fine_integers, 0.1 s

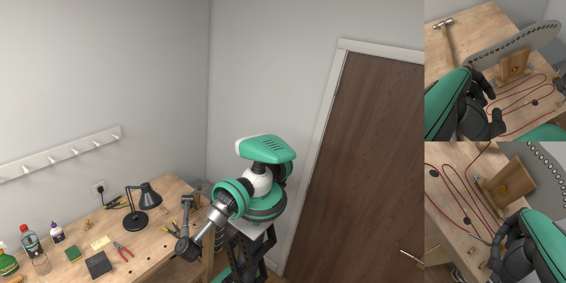R 309 -41 52, 6 -10 -99, 93 36 2, 0, tips 17 39 106, 19 51 108, 6 44 66, -10 42 59, -22 40 54. L 345 127 137, -24 -42 -88, -97 11 21, 7, tips 17 -31 106, 18 -63 108, 6 -44 74, -10 -40 66, -22 -39 60. Base. Camera -566 968 1406, 58 -62 -52, -72 -70 3
30884,-4099,5217,17226,25003,-663,0,1669,3858,10634,1902,5148,10843,626,4425,6649,-1007,4156,5920,-2159,4027,5397,34479,12745,13651,18186,-19374,2015,697,1729,-3127,10623,1772,-6265,10803,641,-4383,7431,-963,-4023,6623,-2152,-3887,5977,0,0,0

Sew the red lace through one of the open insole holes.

31655,-3267,9646,18079,24879,58,0,1971,5154,9924,2204,4000,10078,621,4456,6584,-1060,4214,5915,-2117,4036,5367,35032,15249,16420,19555,-19530,375,693,1741,-3089,10647,1705,-6259,10787,637,-4391,7430,-964,-4025,6637,-2097,-3893,6014,-10,10,0
